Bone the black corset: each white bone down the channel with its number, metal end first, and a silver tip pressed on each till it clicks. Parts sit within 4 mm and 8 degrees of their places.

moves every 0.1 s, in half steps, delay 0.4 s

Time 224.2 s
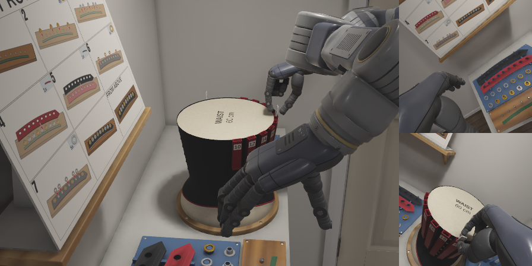C528 R544614498475596487404477516005t515532624i516561626m506544569r490541561l479540555e615586571 L523590363500600500599500486096t515512623i521394624m504394625r487393622l472396602e549555429

Rm500500502r500500502l500500502
Rm500500502
Rr500500502
R503500500l501500501
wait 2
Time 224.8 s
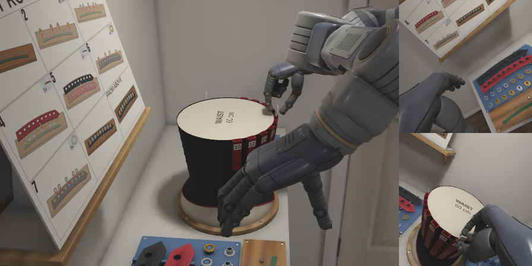C528 R544614499475596487404477516006t515532624i516562626m506544574r490541565l478539559e615586571 L523590363500600500599500486096t515512623i521394624m504394625r487393622l472396602e549555429

hold
R504480499
R504460505
R492448528496502498500e517466512
R476450556493504495500
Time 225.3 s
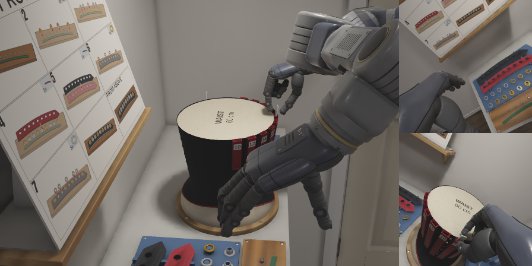C528 R544615499475596487404477516006t515532624i516562626m506544574r490541566l479539560e615586572 L523590363500600500599500486096t515512623i521394624m504394625r487393622l472396602e549555429

R460472580491504495500
R450502596491504495500
R442520602491504495500e541516500
R441526601492504494500
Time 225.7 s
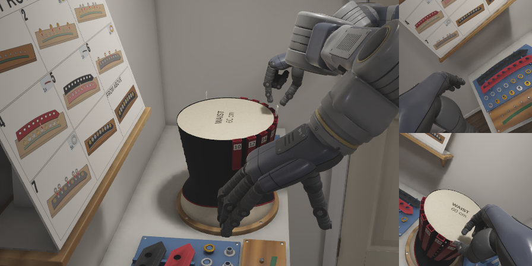C528 R543608501476596486404478517006t515532624i516562626m506544574r490541566l479539560e616582573 L523590363500600500599500486096t515512623i521394624m504394625r487393622l472396602e549555429

R441530598493504495500
R442534597492504496500
R444534595492504496500e481512495
R441534595495504497500e471508496
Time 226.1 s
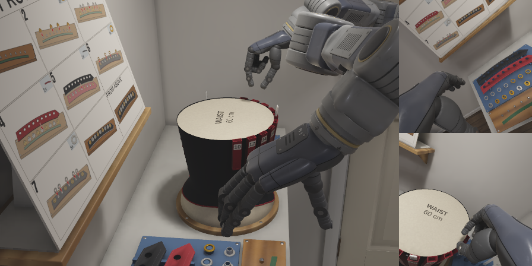C528 R532606521480596480404484521006t515532624i516562626m506544574r490541566l479539560e627583574 L523590363500600500599500486096t515512623i521394624m504394625r487393622l472396602e549555429

R440538594495504497500e459506495
R440542591493506495500
R439548584492506496500
R441552567493504498500
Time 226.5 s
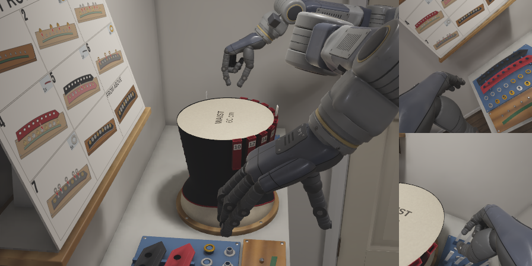C528 R519614542483595474404490524006t515532624i516562626m506544574r490541566l479539560e627586573 L523590363500600500599500486096t515512623i521394624m504394625r487393622l472396602e549555429

R462546529496502498500
R482536494499502498500
R494518484
hold
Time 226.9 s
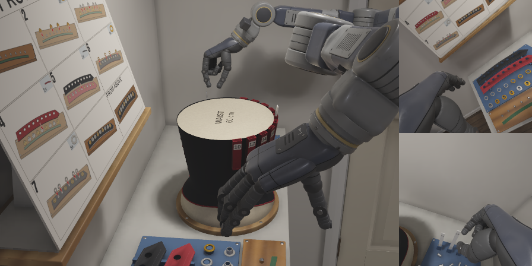C528 R506623562486594469404495528006t515532624i516562626m506544574r490541566l479539560e616588571 L523590363500600500599500486096t515512623i521394624m504394625r487393622l472396602e549555429

hold
hold
R499508486
R497516474
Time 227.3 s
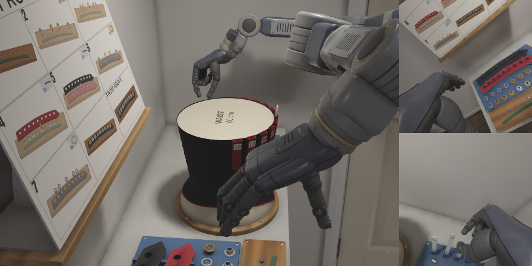C528 R500631565487593467404497529006t515532624i516562626m506544574r490541566l479539560e610592569 L523590363500600500599500486096t515512623i521394624m504394625r487393622l472396602e549555429

R496522473e495504497
R498522481503500500500t500503500i500495500
R500514490t500504500
R502504496i501494500
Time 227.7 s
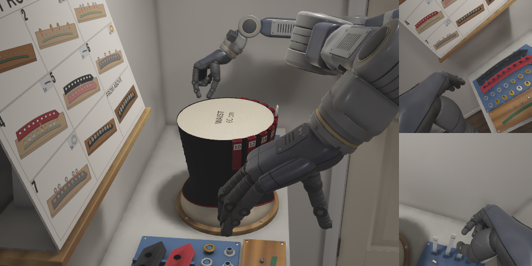C528 R500632564486593467404496529006t515532624i516562626m506544574r490541566l479539560e610592568 L523590363500600500599500486096t515512623i521394624m504394625r487393622l472396602e549555429

Rt500504500i501494500
Ri501494500
Rt500503500
Rt500504500i500497499
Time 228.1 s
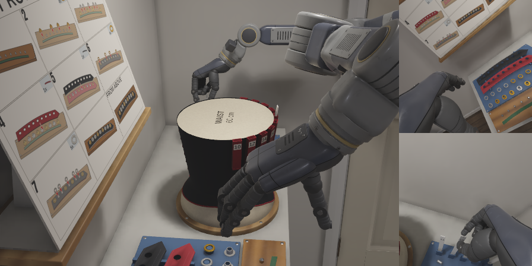C528 R499637560487594468404496529002t515534624i516558626m506544574r490541566l479539560e609593568 L523590363500600500599500486096t515512623i521394624m504394625r487393622l472396602e549555429

Rt500502500i500496499e496514493
Rt500506498i501492497m500500498r500500498l500500499e494526487
Rt501509496i502487495m500500497r500500497l500500497e493528485
R502484499t501510496m500500497e493520488
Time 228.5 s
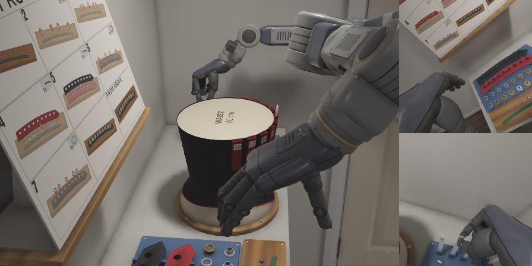C528 R499637560487594468404496529000t515537624i517553626m506544574r490541566l479539560e610593568 L523590363500600500599500486096t515512623i521394624m504394625r487393622l472396602e549555429

R503464497t501511496i502488496m500500497r500500497l501500497e492502496
R505434496m500500497r500500497e494478508
R506406498m500500497l501500498e491458515
R507386496500502503500i502489496m500500497r499500497l500500498e491448518
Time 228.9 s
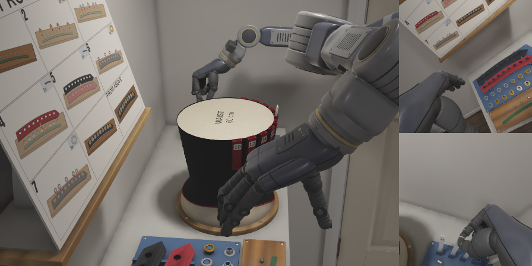C528 R499637560486594468404496529000t515538624i517551625m506544572r490541565l479539559e609598566 L523590363500600500599500486096t515512623i521394624m504394625r487393622l472396602e549555429

R510380490500504503500e494444518
R516378482500504503500m500500497r500500497l500500498e496442517
R521378475500502503500e496440514
R528384464501502504500m500500497r500501498l500501498e502444512
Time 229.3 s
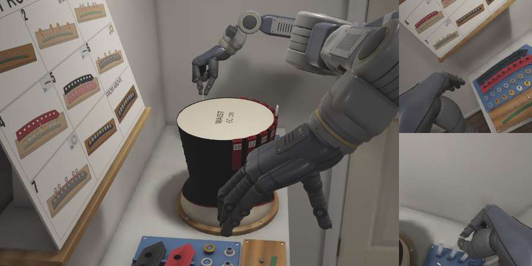C528 R499624560486594468404496529000t515538624i517550625m506544569r491541561l479540555e608594567 L523590363500600500599500486096t515512623i521394624m504394625r487393622l472396602e549555429

R536390452501504504500e502448509
R544400440500504503500e506452508
R552412428500504503500t502511496m500501499r500501499l500501499e511456507
R559428418501504504500e512460505
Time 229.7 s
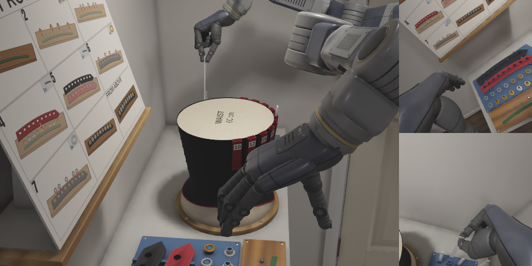C528 R502598557483593468405494532000t515538624i517550625m506544565r490540558l479540553e608582571 L523590363500600500599500486096t515512623i521394624m504394625r487393622l472396602e549555429

R564444408501504504500e515466506
R568460403500504503500t502512496i502490496r499501499e507470502
R569472399500504503500e503468500
R571482397500502503500e499466498
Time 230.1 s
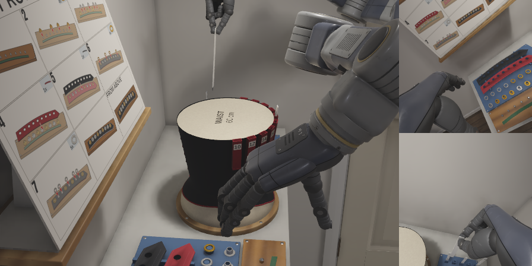C528 R511576545479593470407491535000t515538624i517550625m506544563r490541557l478541552e611571573 L523590363500600500599500486096t515512623i521394624m504394625r487393622l472396602e549554429

R573488396500502503500e492462496
R573492396500502503500e466468487
R571494395500502503500e423488473
R568504397500504503500e392504460
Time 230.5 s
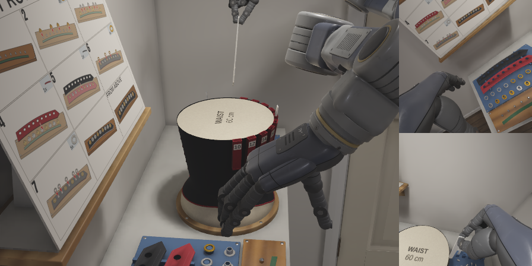C528 R525567524475593471408487538000t515538624i518550625m506545563r490542556l478541551e613564573 L523590363500600500599500486096t515512623i521394624m504394625r487393622l472396602e549555429

R564514401500504503500e383496443
R544526430e423494457
R517536470500500500500e480502488
R503530495e508506506
